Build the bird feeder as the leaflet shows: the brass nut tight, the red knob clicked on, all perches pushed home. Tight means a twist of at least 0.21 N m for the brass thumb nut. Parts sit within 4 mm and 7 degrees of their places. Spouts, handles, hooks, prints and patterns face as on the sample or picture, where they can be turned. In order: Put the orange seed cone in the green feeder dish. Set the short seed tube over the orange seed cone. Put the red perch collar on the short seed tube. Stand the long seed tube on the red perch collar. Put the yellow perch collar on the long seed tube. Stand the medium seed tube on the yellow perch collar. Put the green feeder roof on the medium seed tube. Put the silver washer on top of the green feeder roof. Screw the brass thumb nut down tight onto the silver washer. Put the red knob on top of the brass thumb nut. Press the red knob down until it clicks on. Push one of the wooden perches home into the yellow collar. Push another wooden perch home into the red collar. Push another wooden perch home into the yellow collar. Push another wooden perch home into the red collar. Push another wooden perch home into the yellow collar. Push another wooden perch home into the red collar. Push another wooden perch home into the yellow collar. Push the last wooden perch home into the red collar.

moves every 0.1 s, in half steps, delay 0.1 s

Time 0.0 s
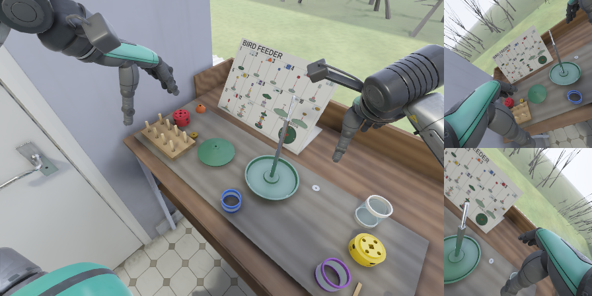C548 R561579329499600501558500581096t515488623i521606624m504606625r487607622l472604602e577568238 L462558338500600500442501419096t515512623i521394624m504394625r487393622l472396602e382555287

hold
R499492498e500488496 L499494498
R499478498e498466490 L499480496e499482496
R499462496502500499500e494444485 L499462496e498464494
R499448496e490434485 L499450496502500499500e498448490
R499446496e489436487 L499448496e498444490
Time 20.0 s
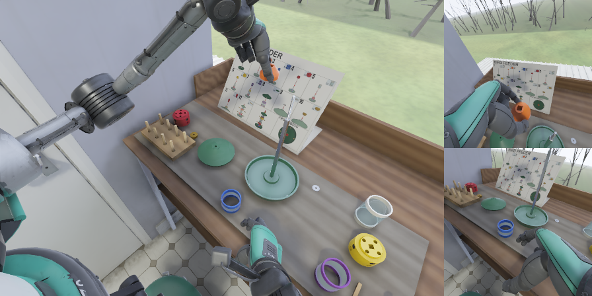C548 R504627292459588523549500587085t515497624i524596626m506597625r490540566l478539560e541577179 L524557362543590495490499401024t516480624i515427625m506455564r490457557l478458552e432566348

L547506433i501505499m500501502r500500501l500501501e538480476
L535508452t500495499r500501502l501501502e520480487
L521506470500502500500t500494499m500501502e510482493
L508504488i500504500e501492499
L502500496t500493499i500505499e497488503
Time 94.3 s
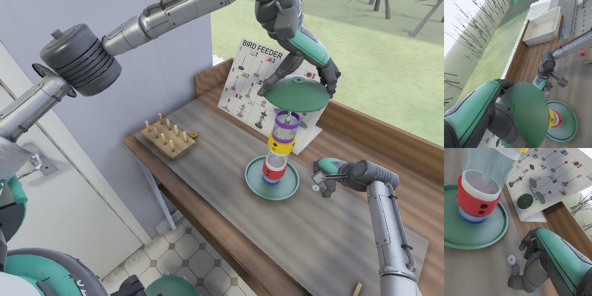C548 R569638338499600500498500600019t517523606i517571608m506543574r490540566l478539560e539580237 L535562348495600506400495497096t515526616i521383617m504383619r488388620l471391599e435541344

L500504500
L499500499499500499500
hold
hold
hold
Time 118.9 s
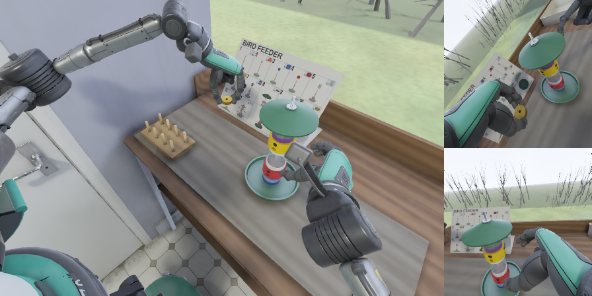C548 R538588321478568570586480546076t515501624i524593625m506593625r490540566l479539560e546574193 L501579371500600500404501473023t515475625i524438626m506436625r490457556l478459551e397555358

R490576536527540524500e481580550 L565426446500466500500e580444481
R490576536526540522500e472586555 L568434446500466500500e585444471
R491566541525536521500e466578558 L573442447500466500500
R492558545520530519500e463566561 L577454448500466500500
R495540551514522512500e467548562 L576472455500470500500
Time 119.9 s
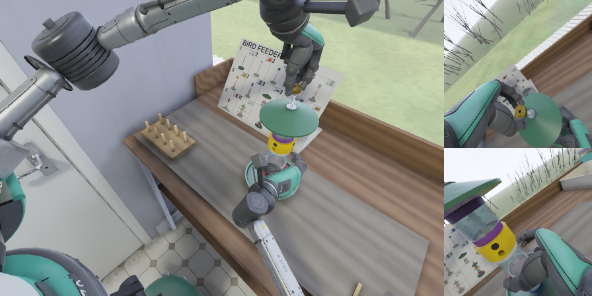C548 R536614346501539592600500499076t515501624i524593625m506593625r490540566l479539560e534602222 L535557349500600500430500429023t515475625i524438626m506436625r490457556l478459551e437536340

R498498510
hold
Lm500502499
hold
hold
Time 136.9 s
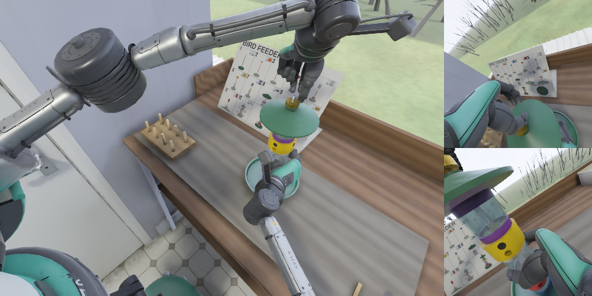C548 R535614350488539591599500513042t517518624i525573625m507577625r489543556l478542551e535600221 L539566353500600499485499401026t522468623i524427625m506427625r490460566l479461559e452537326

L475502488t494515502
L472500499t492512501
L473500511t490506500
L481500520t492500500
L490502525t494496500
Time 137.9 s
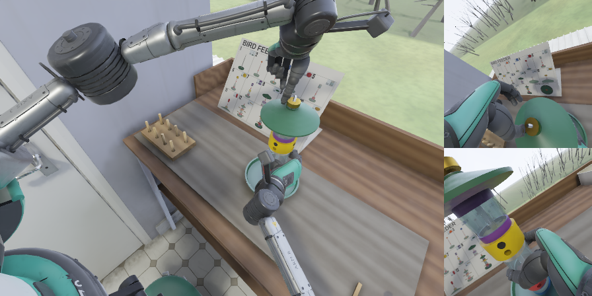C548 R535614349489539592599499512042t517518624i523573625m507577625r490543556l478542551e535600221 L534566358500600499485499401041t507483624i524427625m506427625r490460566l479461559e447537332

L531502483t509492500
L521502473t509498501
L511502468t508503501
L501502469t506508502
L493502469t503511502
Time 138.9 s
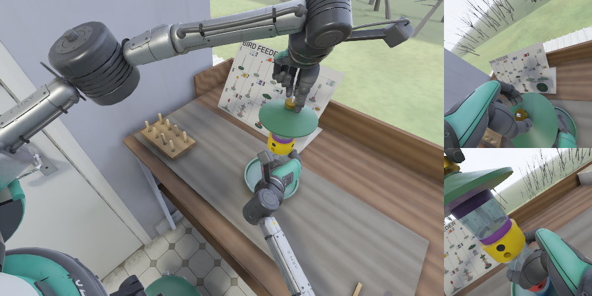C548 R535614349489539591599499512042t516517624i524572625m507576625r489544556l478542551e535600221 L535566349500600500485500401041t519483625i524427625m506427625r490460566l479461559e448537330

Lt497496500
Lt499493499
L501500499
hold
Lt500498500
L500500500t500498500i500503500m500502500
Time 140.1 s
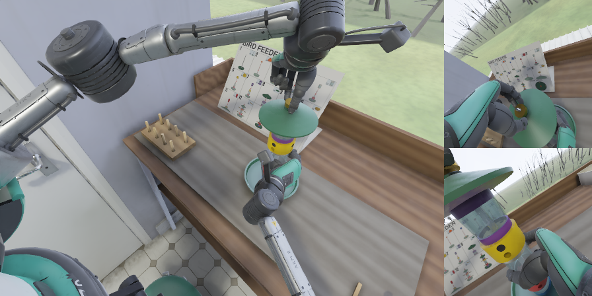C548 R535614349489539591599500512042t516517624i524572625m507576625r489544556l478542551e535600221 L534567348500600499481500402027t515475624i524434625m506433625r490460566l479461559e446537332

L501500499500528500500m500502500
L500500500500538500500t501483495i498509497m500507497r500500499l500500499
L500500500500540500500t503466488i497518494m499514493r500500497l501500497
L501500499500540500500t505456479i496524491m499520490
L501498499500540500500t505459480i497524491r500500497
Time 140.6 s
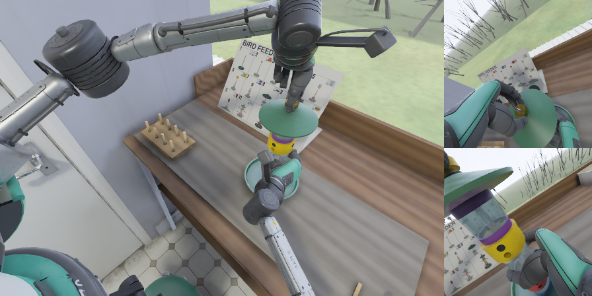C548 R535614349489539591599500512042t516517624i524572625m507576625r489544556l478542551e535600221 L534567348500600500456500410022t516472624i524435625m506436624r490460565l479461558e441538338

L500498500499540499500t504459480r500500497l501500498e472504523
L500500500499540499500i497525490m499519491l501500498
L501500499500540500500i494523490r500500497l500500498
L503500500500540500500r500500497l500500498
L501500501500540500500
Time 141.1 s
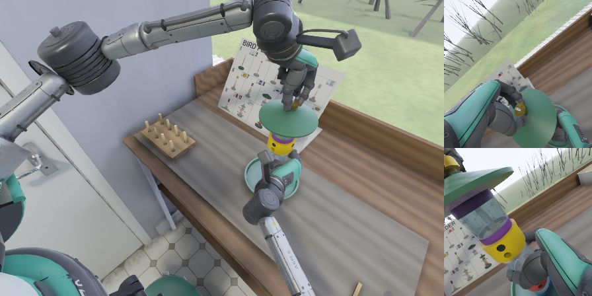C548 R535614349489539591599500512042t516517624i524572625m507576625r489544556l478542551e535600221 L534567348500600500427500432019t516471624i525436625m505437624r490460561l479461555e435540344

L499498501500540500500t503459479i498525490r500499497l500499498
L500500500500540500500
L500500500500540500500t499459480
L500500500500542500500
L500500500499542501500t497460480i501527489m502517492r499499499l500499499
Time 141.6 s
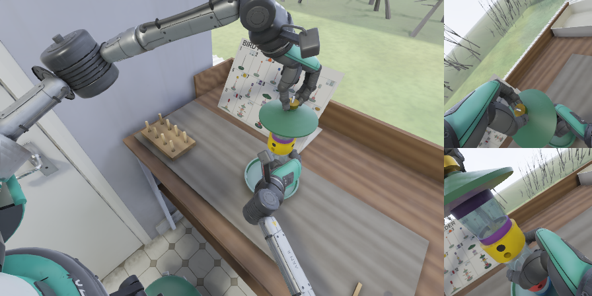C548 R535614349489539591599500512042t516517624i524572625m507576625r489544556l478542551e535600221 L535567348500600500407500463019t520471624i519434626m504438624r491459557l479460552e431544347

L500500500500540500500e500510503
L501500499500540500500t496460479i497526489
L501498499500540500500t500460480i490516493m499521490r500498499l500499499
L501500501500540500500
L501500507500540500500t507461480i497518492m497525487
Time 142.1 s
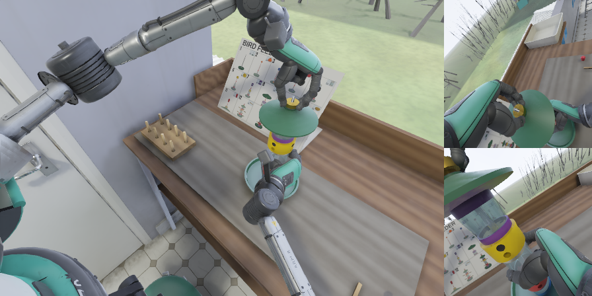C548 R535614350489539591599500512042t516517624i524572625m507576625r489544556l478542551e535600221 L535567347500600500400500499019t511470623i523440625m508433626r490458556l478459551e432548347

L500500508500540500500
L501500507500540500500
L500500506500540500500
L501500504500538500500
L501500504500524500500
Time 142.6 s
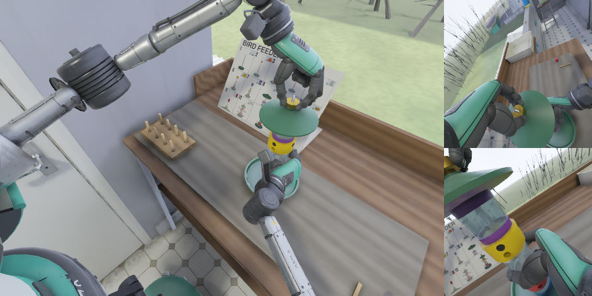C548 R535614350489539591599500512042t516517624i524572625m507576625r489544556l478542551e535600221 L534567347500600499406501535019t516471624i522439625m507435625r490457556l478458551e437550344

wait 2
L501500501500500500500
hold
L501500501
Lt499460480m499522489
Lt499466485i499517494m499519491
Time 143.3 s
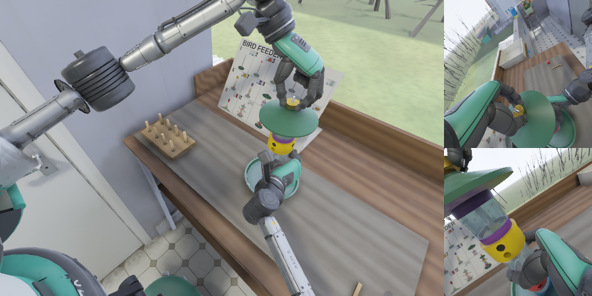C548 R535614350489539591599500512042t516517624i524572625m507576625r489544556l478542551e535600221 L534567347501600499411501545019t518471624i522438625m506435625r490457556l478458551e439550343

L501500504501496501500t498484495i500507498m499509497
L503498506501490501500t501500500i499500500m499500500
L503498506501478501500t500501500i499498500m500499500
L501500504501468501500t500501500i499498500m500498500
L500500506501460501500t500501499i499498499m500498499
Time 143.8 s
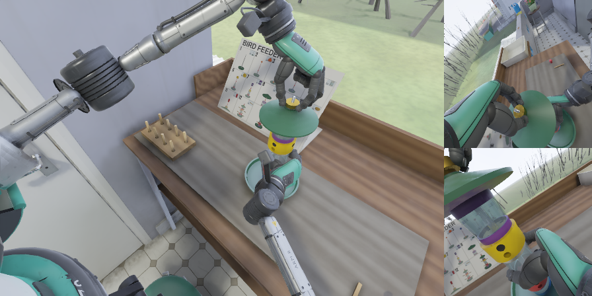C548 R535614350489539591599500512042t516517624i524572625m507576625r489544556l478542551e535600221 L535567347500600499408500539023t518473624i523436625m507434626r490457556l478458551e438550344

L500500503500454500500t499503499i499497499m500496499
L499498501500450500500t498507500i500492500m500493500r500501502l500501501
L500500500500450500500t498506500i501491500m500495500r500502506l501502505
L500500500500450500500t498503501i501494501r500502505l501503505e488482505
L500500500500450500500i501499500r500503505l501501506
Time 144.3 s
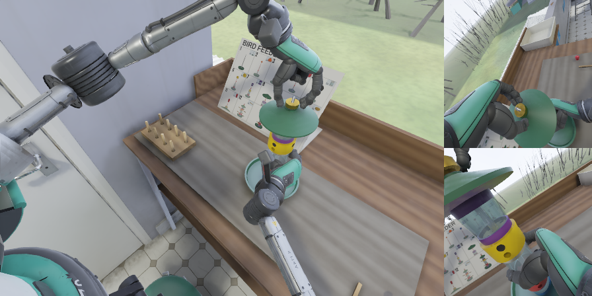C548 R535614350489539591599500512042t516517624i524572625m507576625r489544556l478542551e535600221 L535567348500600500400500499037t517479624i523428625m507427625r490458558l478459552e433549347

L500498500500452500500r500502503
L501500499500452500500i500502500r500501503l500500503
L501498499500450500500
L501500499501450501500l500500502
L500500500500450500500r500499501
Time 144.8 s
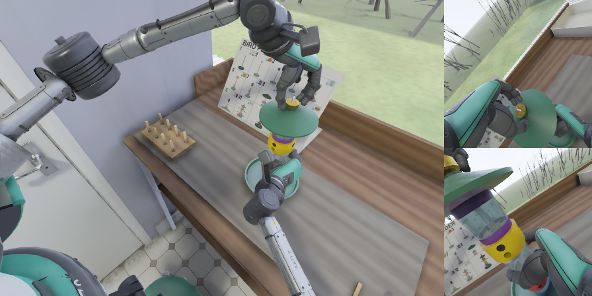C548 R535614350489539591599500512042t516517624i524572625m507576625r489544556l478542551e535600221 L535567348500600499411500455038t515480624i524427625m507427625r490461564l479461558e432545346

L499500499500452500500r500499501e515478484
L500500500500452500500r500499501
L501498499500450500500r500500501
L501498499500450500500
L501500499501452501500
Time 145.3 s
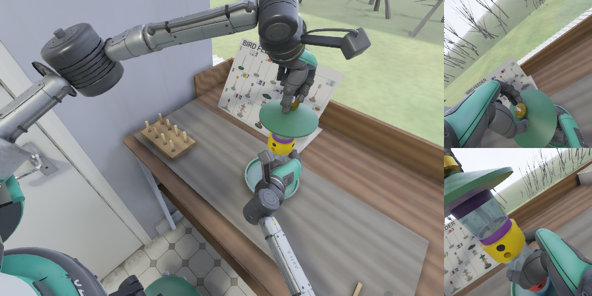C548 R535614350489539591599500512042t516517624i524572625m507576625r489544556l478542551e535600221 L535566348501600499439500421038t515480624i523427625m507427625r490460566l478461560e437540342

L500500500501456501500
L500500500500462500500
L500500500500472500500
L500500500500482500500
Rt502547482i496477492
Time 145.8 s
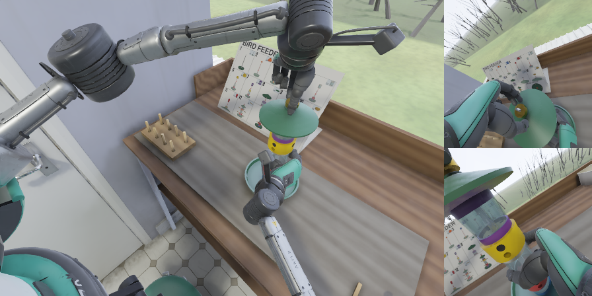C548 R535614350489539591599500512042t516517624i524572625m507576625r489544556l478542551e535600221 L535567348500600499472500404038t515480624i523427625m507427625r490460566l479461560e445538335

L500500500500496500500
hold
hold
L501500499501504501500t500495500i500504500m500504500
L501500499501506501500i500505500
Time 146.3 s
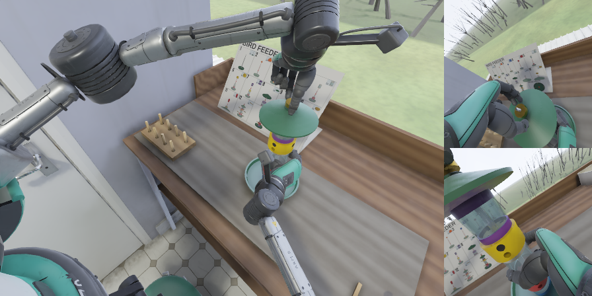C548 R535614350489539591599499513042t516517624i523572625m507576625r489544556l478542551e535600221 L535567348500600499476500403038t515480624i523427625m507427625r490460566l479461560e446538334

L501500499500506500500t500495500i500505500m500504500
L501500501500506500500t500496500i500505500m500504500
L501500501500512500500t499496500i500505500m500504500
L500498500500520500500t499500500i500505500m500504500
L500498500500530500500i500501500m500504501e478498520
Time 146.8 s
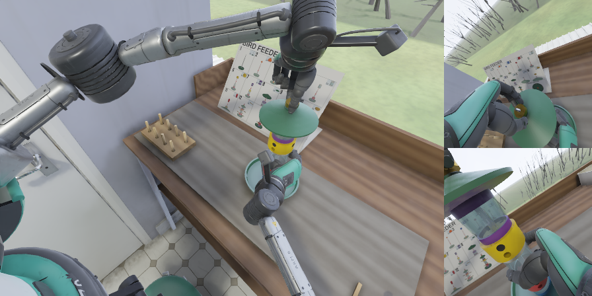C548 R535614349489539591599499513042t516517624i523572625m507576625r489544556l478542551e535600221 L535567348500600500470500405026t515474625i524434626m507433625r490460566l479461560e445539335

L500500500500536500500t500491498i500505499m500503499
L499500499500540500500t502473492i498513496m499509496r500499498l500500498
L501500499499540501500t503465486i498517493m499513493r500500497l501500497
L500500500499540501500t503468487i497517494
L500500500499540499500t502466486i497519493m500515494r500500497l501499497
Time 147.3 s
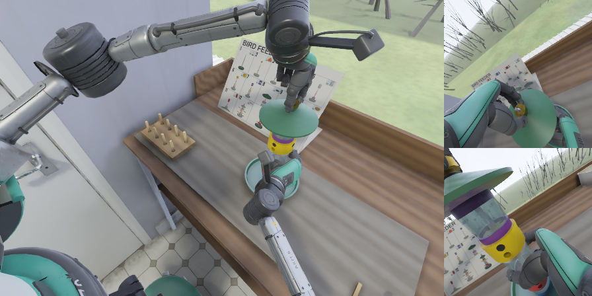C548 R535614349489539591599499512042t516517624i523572625m507576625r489544556l478542551e535600221 L535567348499600500442500419021t516472624i524435626m506436625r490460564l479460558e439540341

L501498501499540499500t502463483i496522492m500516493r500500497
L503498500500540500500t501459480i496525490m500518492l500500498
L501498499500540500500t501457478m500518491r500500497l500500498e482510513
L501498499500542500500t499457478i498526490l500500498
L501498499499542499500r500499497l500499498
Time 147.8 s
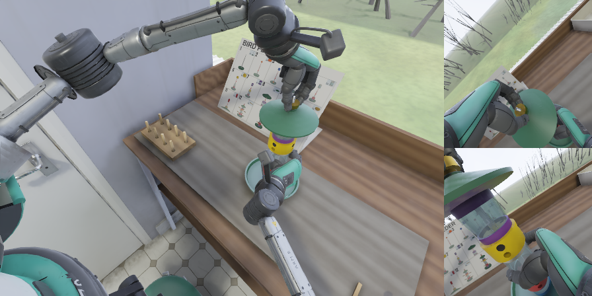C548 R535614349489539591599499512042t516517624i523572625m507576625r489544556l478542551e535600221 L535567348499600500417500445020t521471624i520435625m506437624r490460560l479460555e434543345

L500500497499540499500
L500500497500540500500t498457478i492522491l500499498
L501498499500542500500i491520492r499499498
L501498499500542500500
L500500500500540500500t504457478i494522491r499499499e500506500
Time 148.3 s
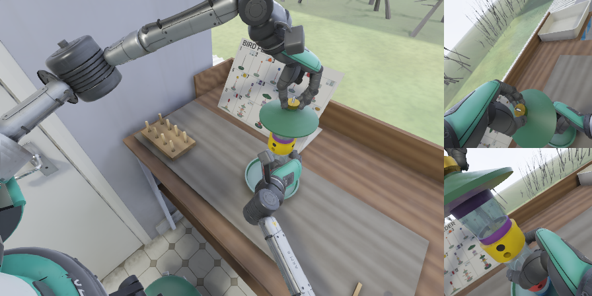C548 R535614349489539591599499512042t516517624i523572625m507576625r489544556l478542551e535600221 L535567348500600500402500479020t515471624i526437625m508436625r490459557l478459552e432547347

L500500500500540500500
L500500500500540500500i494522490r500498499
L500500500500530500500
L501500499500520500500
L500498497500516500500
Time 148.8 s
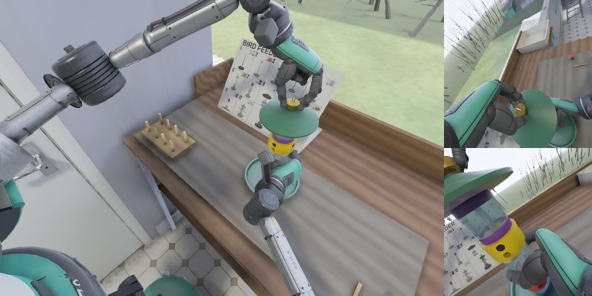C548 R535614349489539591599499512042t516517624i523572625m507576625r489544556l478542551e535599221 L535567348500600500401500512019t518471624i527437626m507436624r490457556l478458551e434549346

L500498497500516500500
L500500497500514500500
L500498497500514500500
L499498499500514500500
L500498497500516500500
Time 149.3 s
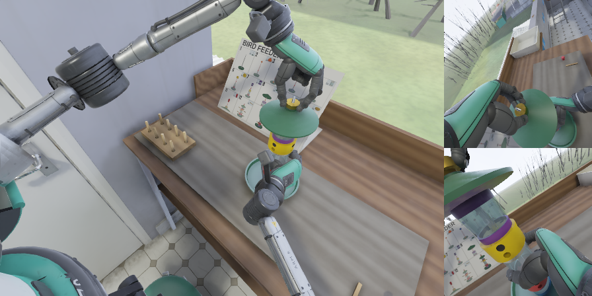C548 R535614349489539591599499512042t516517624i523572625m507576625r489544556l478542551e535599221 L535567348500600500403500524019t518471624i528437625m507436624r490457556l478458551e435549345

L500498497500516500500
L499498499500514500500t500457478i492523490
L499500499500514500500
L500500497500514500500
L500498500500514500500
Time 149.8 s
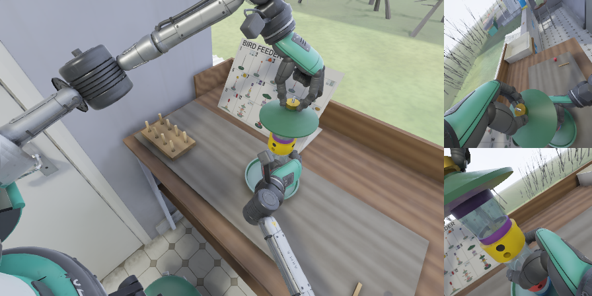C548 R535614349489539591599499512042t516517624i523572625m507576625r489544556l478542551e535599221 L535567348500600500407500536020t518471624i524436626m507436624r490457556l478458551e438549344

L500498500500514500500
L500500500500516500500
L500500500500516500500
Rt500547482i498477492m498477491 L500498500500514500500t498457478m499518492
L499498499500514500500
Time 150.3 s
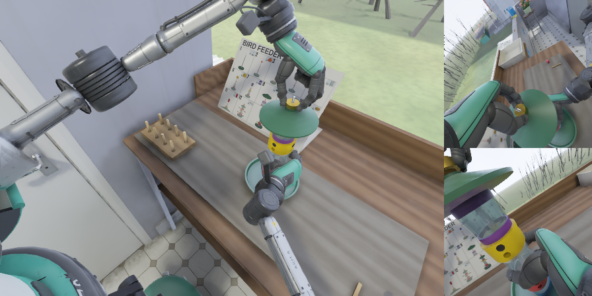C548 R535614349489539591599499512042t516517624i523572625m507576625r489544556l478542551e535599221 L535567348500600500412500547020t520471624i522436626m507436624r490457556l478458551e441549342

L499500501
Lt497457478m498519491
hold
hold
L501500504500494500500t496477492i500513496m499510496
L500500506500488500500t501500500i500501500m500501500
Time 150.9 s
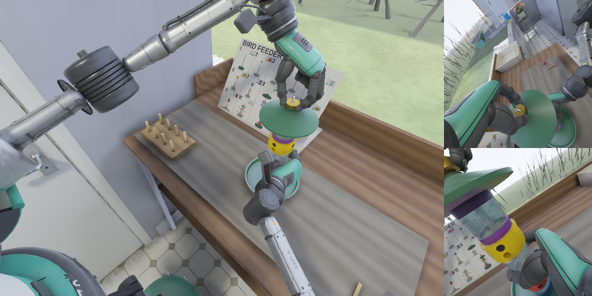C548 R535614349489539591599499512042t516517624i524572625m507576625r489544556l478542551e535599221 L535567347500600500415500553020t519471624i521436625m507436625r490457556l478458551e442549341

L500500506500476500500t500501500i500499500m500499500
L500500506501464501500t500501500i499498500m500499500
Re501502499 L498500504500454500500t500501500i499498500m500499500e466498523
L500500503500450500500t500502499i499498499m500498499
L499500501500448500500t498508499i500493499m500492499r500502504l500501502
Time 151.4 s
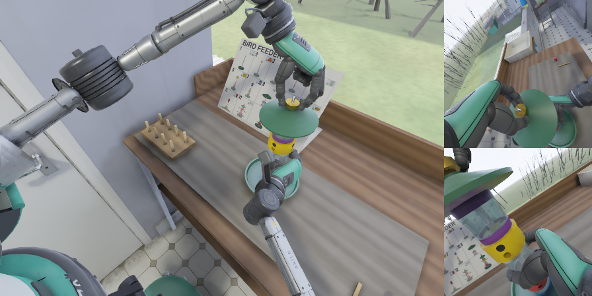C548 R535614349489539591599499512042t516517624i524572625m507576625r489544556l478542551e535599221 L535567348500600500404500529026t519474625i522432626m507433625r490457556l478458551e437549345

L500500500500446500500t497506500i501492499m499493500l500502505
L500500500500446500500t497504500i502495500m499496501r500502507l500501504
L501500499500448500500t497500500i502500500r500500504
L500500500500448500500r500500504l501500502e496480498
L500500500500446500500r500500502
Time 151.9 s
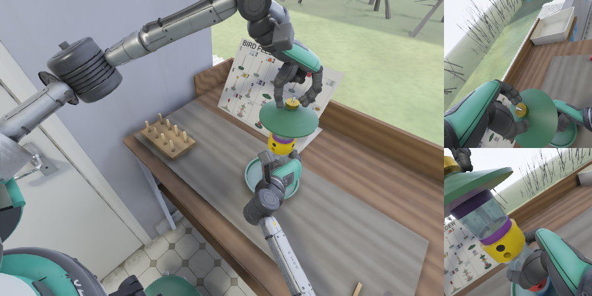C548 R535614349489539591599499512042t516517624i524572625m507576625r489544556l478542551e535599221 L535567349500600500402500482039t516480624i523425625m507427625r490459562l478460556e432547347

L500498500500446500500i500501500r500500502
L501500499500448500500r500500502l500500502
L501500499500448500500
L501500499500446500500e524480478
L500498500500446500500r500501501
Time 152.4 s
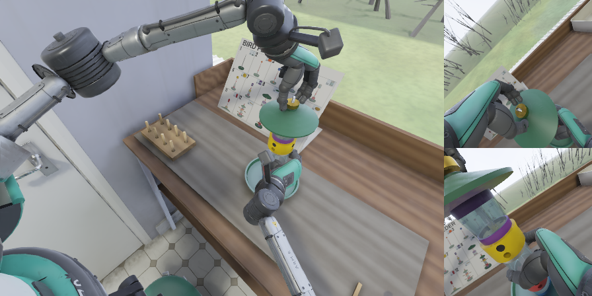C548 R535614349489539591599499512042t516517624i524572625m507576625r489544556l478542551e535599221 L535567348500600500421500438038t515480624i523427625m506427626r490459565l478460558e434542345

L500500500500446500500l501501501
L501498499500448500500
L501500499500448500500
L500500500501452501500e533486465
L500500500501458501500
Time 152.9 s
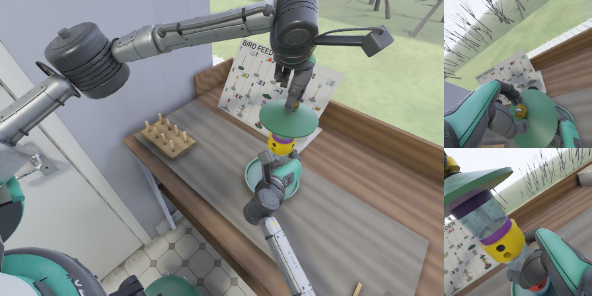C548 R535614349489539591599499512042t516517624i524572625m507576625r489544556l478542551e535600221 L535567348500600499460500409038t515480624i523427625m506427626r490460566l479461560e442539337

L500498500500470500500
L500500500500482500500
L500500500500492500500
hold
hold
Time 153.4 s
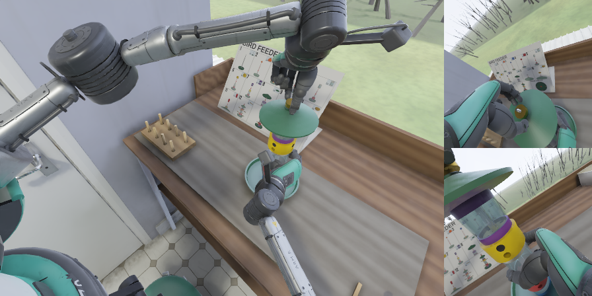C548 R535614349489539591599499512042t516517624i524572625m507576625r489544556l478542551e535599221 L535567348500600500483500401038t515480624i523427625m506427626r490460566l479461560e447537332

L500500500500502500500t500496500i500504500m500506500
L501502499500504500500
L501502499500506500500t500496500i500504500
L500500500500508500500t500496500i500504500m500506499
L500498500500512500500i500504500m500506500
L500500500500520500500t500501500i500504500
